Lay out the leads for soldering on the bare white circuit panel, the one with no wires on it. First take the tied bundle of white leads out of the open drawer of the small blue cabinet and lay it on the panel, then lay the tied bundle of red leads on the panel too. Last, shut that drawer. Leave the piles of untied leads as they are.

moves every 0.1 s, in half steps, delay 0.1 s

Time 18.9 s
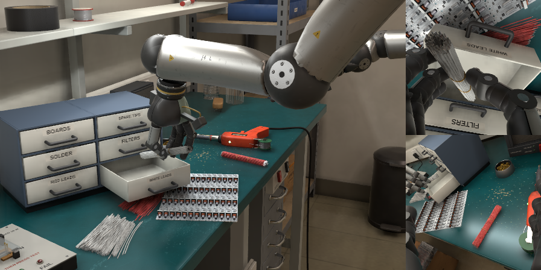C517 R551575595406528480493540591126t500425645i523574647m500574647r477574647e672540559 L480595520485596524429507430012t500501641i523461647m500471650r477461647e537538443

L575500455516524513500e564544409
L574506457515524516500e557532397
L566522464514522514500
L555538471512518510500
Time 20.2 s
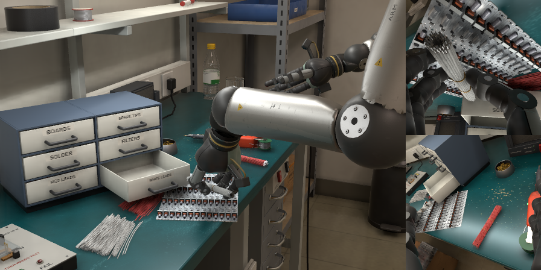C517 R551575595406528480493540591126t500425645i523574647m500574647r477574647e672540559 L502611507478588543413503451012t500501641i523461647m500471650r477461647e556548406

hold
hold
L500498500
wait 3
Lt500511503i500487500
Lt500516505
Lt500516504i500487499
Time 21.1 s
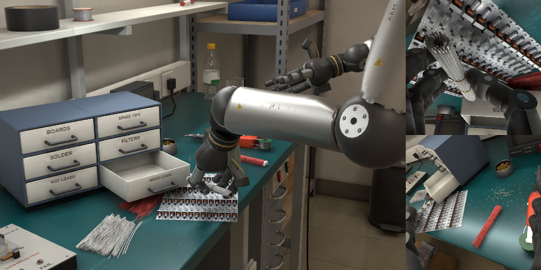C517 R551575595406528480493540591126t500425645i523574647m500574647r477574647e672540559 L502611508478588543413503451014t500506643i523455647m500474649r477461647e555548406

Lt500512503i500487498
Lt500502501i500487498m500507498
Lt500490498i500487497m500505498
Lt500488497i500488497m500505499
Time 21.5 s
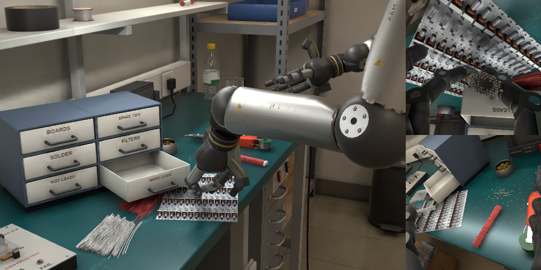C517 R551575595406528480493540591126t500425645i523574647m500574647r477574647e672540559 L502611508478588543413503451016t500519647i523441646m500486646r477461647e555548406

Li500490498m500506499
Lt500493498m500509497
hold
hold
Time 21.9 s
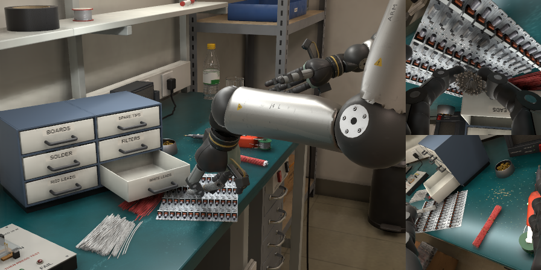C517 R551575595406528480493540591126t500425645i523574647m500574647r477574647e672540559 L502611508478588543413503451013t500513646i523429643m500483648r477461647e556548406

L502502499
L502506499
L499508498
L499508498
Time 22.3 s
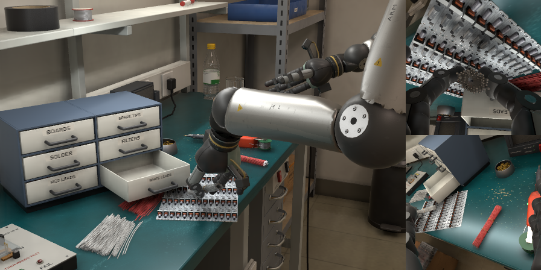C517 R551575595406528480493540591126t500425645i523574647m500574647r477574647e672540559 L502612508478587543413503451012t500514646i523428643m500483647r477461647e555548406

L499508498
L499510498
L501510497
L501508497i500494499
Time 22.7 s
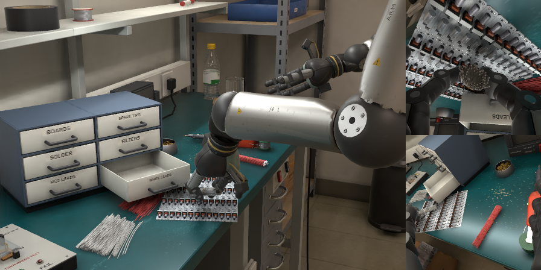C517 R551575595406528480493540591126t500425645i523574647m500574647r477574647e672540559 L501614508478588543413503450006t500512646i523428643m500488646r477461647e555548407

L499508498t500496499m500504499
L499510498t500495499i500494499m500505498
L499510498t500494498i500495498m500506498
L499508498t500495499i500495498
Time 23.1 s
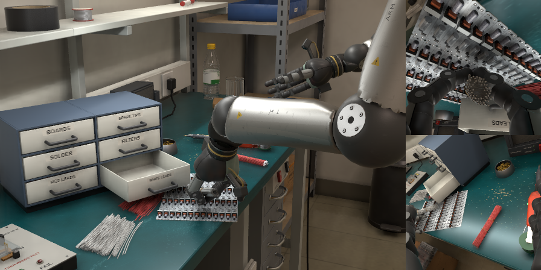C517 R551575595406528480493540591126t500425645i523574647m500574647r477574647e672540559 L501616508478588543413503451000t500508645i523422642m500492644r477461647e555548407

L499508498i500495498
L501506497i500496499
Li500496499
L501498497i500496499
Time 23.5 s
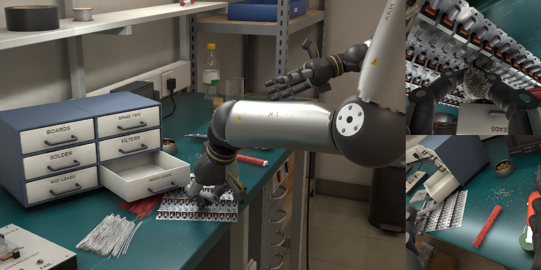C517 R551575595406528480493540591126t500425645i523574647m500574647r477574647e672540559 L501618508478587543413503451000t500506645i523416640m500493644r477461647e555548407

L501494497i500496499
L499490498i500496498
L499490498i500495497
Li500495497
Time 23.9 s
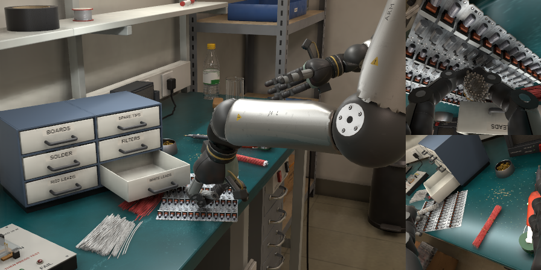C517 R551575595406528480493540591126t500425645i523574647m500574647r477574647e672540559 L501617508478588543413503451000t500506645i523410638m500493644r477461647e555548407

L502496499
Li500497498
Li500497498
Lt500503499m500496502
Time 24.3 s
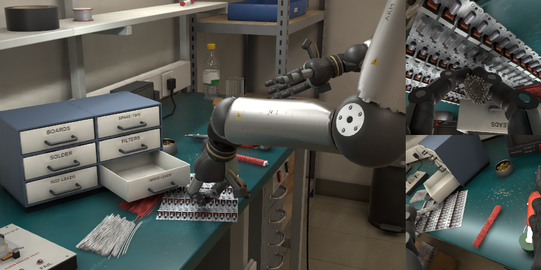C517 R551575595406528480493540591126t500425645i523574647m500574647r477574647e672540559 L501616508478588543413503451000t500506645i523405635m500492645r477461647e555548407

Lt500509499m500492501
Lt500509499
Lt500511500m500493500
Lt500513501m500492501
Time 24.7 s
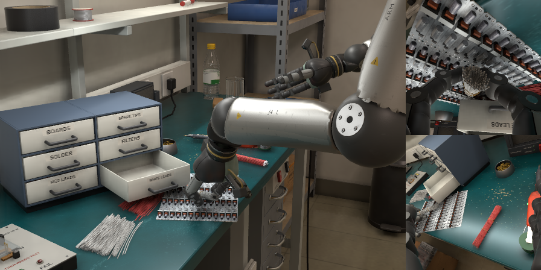C517 R551575595406528480493540591126t500425645i523574647m500574647r477574647e672540559 L501616508478588543413503451012t500515644i523404634m500485646r477461647e555548407

Lt500514501m500492501
Lt500514500m500491500
Lt500512500m500492500
Lt500515500m500491500
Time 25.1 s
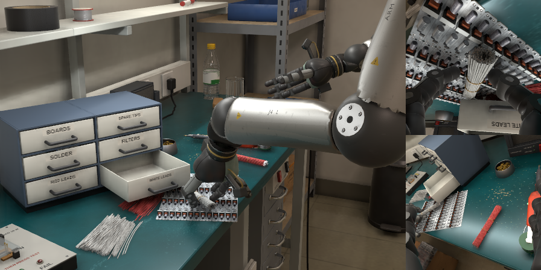C517 R551575595406528480493540591126t500425645i523574647m500574647r477574647e672540559 L501616508478587543413503451033t500527645i523404634m500476646r477461647e555548407

Lt500516499m500492500
Lt500510500
Lt500501500
Lt500495501
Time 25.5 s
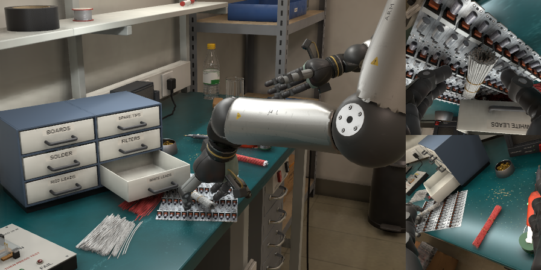C517 R551575595406528480493540591126t500425645i523574647m500574647r477574647e672540559 L501616508478588543413503451055t500541644i523404634m500468646r477461647e555548407

Rt500502500i500499500m500499500r500499500
Rt500496497i500497500m500497500r500497500 Lt500496500
Rt500507502i500486504m500486504r500486504
Rt500509503i500486504m500486504r500486504
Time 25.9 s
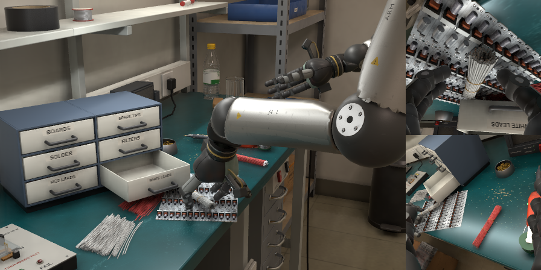C517 R551575595406528480493540591126t500425644i523571647m500571647r477571647e672540559 L501616508478588543413503451051t500536645i523404634m500467646r477461647e555548407

Rt500511504i500486503m500486503r500486503 Lt500499500
Rt500509503i500486503m500490502r500486503
Rt500507502i500486502m500492501r500486502
Rt500505501i500486501m500494500r500486501
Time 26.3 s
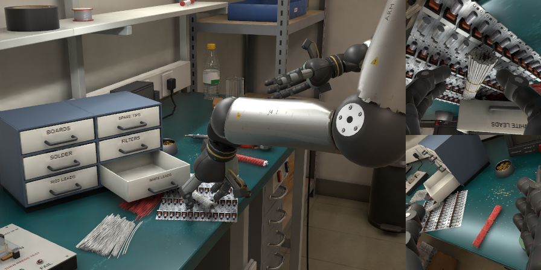C517 R551575595406528480493540591101t500436648i523551652m500554651r477551652e672540559 L501616508478588543413503451050t500535645i523404634m500467646r477461647e555548407

Rt500505501i500486501m500495500r500486501
Rt500505500i500486500m500496499r500486500
Rt500505500i500486499m500496499r500486499
Rt500505500i500486499m500496499r500486499
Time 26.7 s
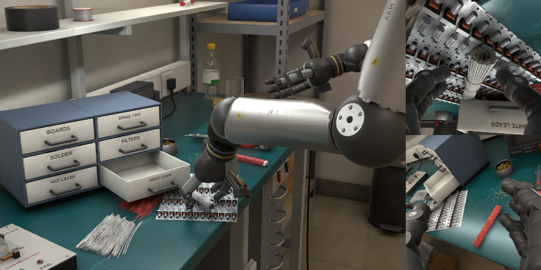C517 R551575595406528480493540591089t500441649i523534652m500548650r477534652e672540559 L501616508478588543413503451050t500535645i523404634m500467646r477461647e555548407

Rt500507500i500486498m500495499r500486498
Rt500508499i500487497m500495499r500487497
Rt500508499i500487497m500495499r500487497
Rt500508499i500487496m500495499r500487496
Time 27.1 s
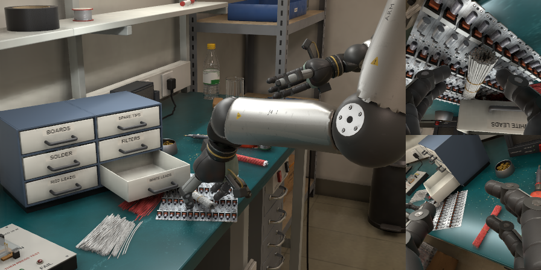C517 R551575595406528480493540591077t500448649i523520650m500543649r477520650e672540559 L501616508478588543413503451050t500535645i523404634m500467646r477461647e555548407

R502496495t500509499i500487496m500495499r500487496
Rt500509498i500488495m500496498r500488495
Rt500508497i500490495m500496498r500488494
Rt500507497i500492495m500497498r500488494
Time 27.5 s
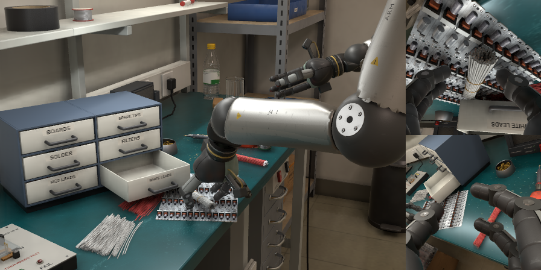C517 R551575594406528480493540591060t500459647i523503644m500536647r477503644e672540558 L501616508478588543413503451050t500535645i523404634m500467646r477461647e555548407

Ri500494496m500498499r500489494
R499498498501502497500t500503499i500495496m500499500r500489493 L501494497
R495502493501504491500i500496496r500492494 L501474497
R491506488502508482500r500494495 L499452496
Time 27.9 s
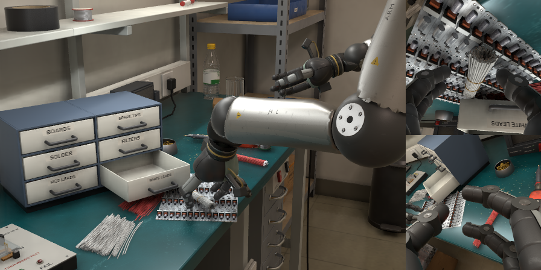C517 R551575594406529481494540591053t500463645i523497639m500535646r477491637e672540558 L501616508478588543413503451050t500535645i523404634m500467646r477461647e555548407

R487512482503512473500i500498497r500496496 L492430490497498503500
R483516477504516466500r500497496 L480424475494496507500
R478518476505518462500r500498496 L459442449489494511500
R476520475504518460500r500498496 L443466428484490515500
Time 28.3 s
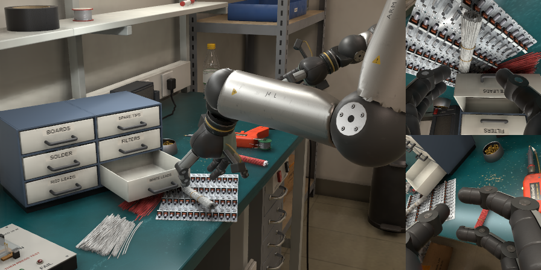C517 R548579591413549491511538592053t500464645i523495636m500534647r477486632e672541556 L498601504474588540414498449050t500535645i523404634m500467646r477461647e554547406

R476524475506518459500r500498496 L439480423480490516500
R476526475506520459500r500498496 L444484431482490515500e486486473
R475528473503520458500r500499496 L457488448487492511500
R475530473503518458500r500499496e419524511 L474492465492496507500
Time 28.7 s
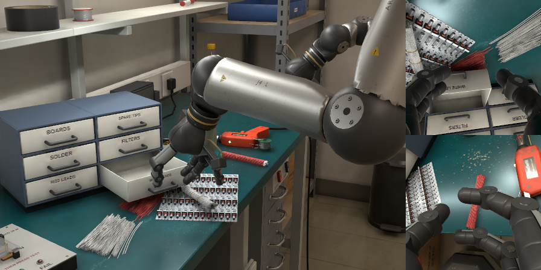C517 R542585586431573503534528590053t500464645i523495636m500534647r477484627e664544557 L485597488462589527419482444050t500535645i523404634m500467646r477461647e550544399

R474536476506518459500r500499496e400534480 L487494482496498506500
R472540472506518459500r500499496e387538451
R472544470504518460500r500499496e392530447
R472542472504516464500r500499496e414516466
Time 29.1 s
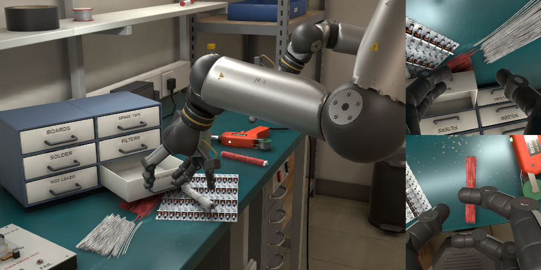C517 R536594581457589514552512585053t500464645i523495636m500534647r477482621e645551554 L482597485459588524420478443050t500535645i523404634m500467646r477461647e549542397

R481534477505512473500r500499496e446506486
R488522485504508481500r500499496e468502499
R497510493501504491500r500499496e484500504
R502502499r500499496
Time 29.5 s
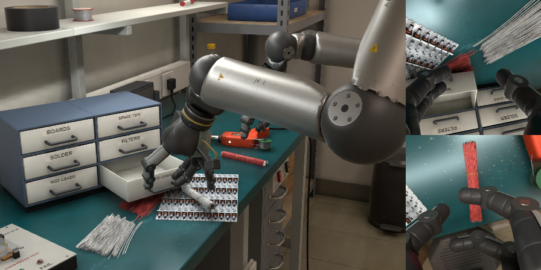C517 R532601576475595519560500580053t500464645i523495636m500534647r477481616e631553549 L482597485459588524420478443050t500535645i523404634m500467646r477461647e549542397

Rr500499496
hold
hold
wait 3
R494514507
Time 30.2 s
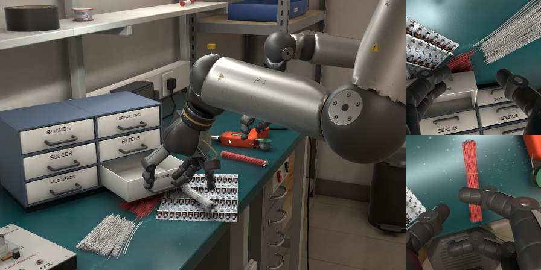C517 R533601577475595519560500580053t500464645i523495636m500534647r477480612e631553549 L482597485459588524420478443050t500535645i523404634m500467646r477461647e549542397

R483534513e495494532
R476554516500498500500
R476564516
R484558515
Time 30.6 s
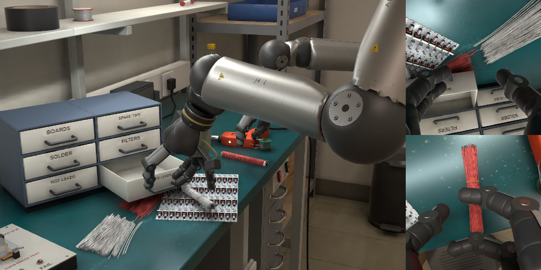C517 R529608578476595518559500581053t500464645i523495636m500534647r477480612e630552555 L482597485459588524420478443050t500535645i523404634m500467646r477461647e549542397

R494544507
R501522502
hold
hold
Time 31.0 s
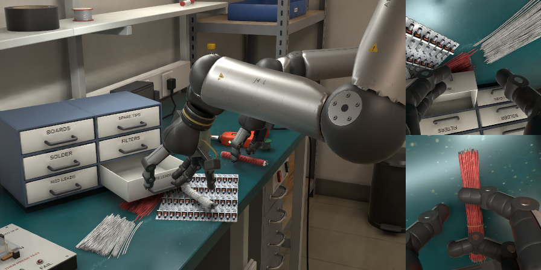C517 R527618581476595518559500581053t500464645i523495636m500534647r477480612e628550561 L482597485459588524420478443050t500535645i523404634m500467646r477461647e549542397

hold
R502500499
R501502497
R501506497
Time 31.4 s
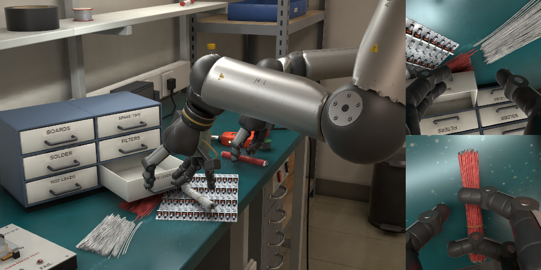C517 R527618581475595518559500581053t500464645i523495636m500534647r477480612e629550561 L482597485459588524420478443050t500535645i523404634m500467646r477461647e549542397

R502506499
R502506499
R502506499
R502498499
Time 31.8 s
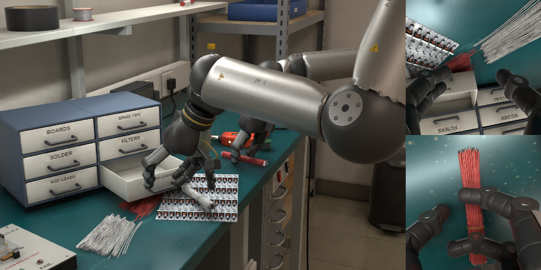C517 R527619580475595518559500581053t500464645i523495636m500535647r477480612e628549561 L482597485459588524420478443050t500535645i523404634m500467646r477461647e549542397

Rt500500501
hold
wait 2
Rt500500499
Rt500501499m500495500
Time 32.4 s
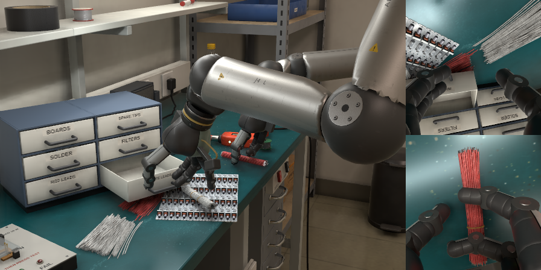C517 R527619580475595518559500581053t500464645i523495636m500534647r477480612e628549561 L482597485459588524420478443050t500535645i523404634m500467646r477461647e549542397

Rm500495502
Rt500513500m500493501
Rm500491500
Rt500513500m500490499
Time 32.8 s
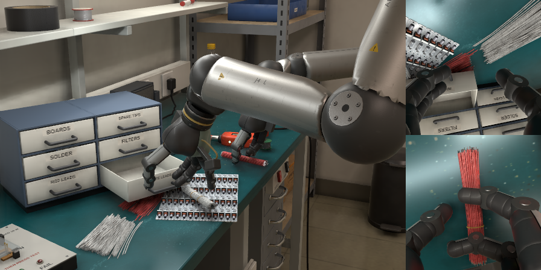C517 R527619580475595518559500581039t500472645i523495636m500529648r477480612e628549561 L482597485459588524420478443050t500535645i523404634m500467646r477461647e549542397

Rt500510500m500490499
Rm500491499
Rm500492500
Rm500493500
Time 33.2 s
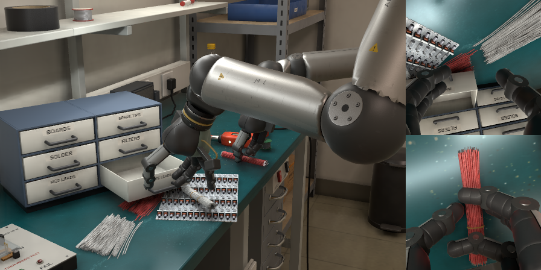C517 R527619580475595518559500581021t500481645i523495636m500519647r477480612e628549561 L482597485459588524420478443050t500535645i523404634m500467646r477461647e549542397

Rt500502500m500492499
Rt500504500m500491498
Rt500505499
Rt500506499
Rt500507498
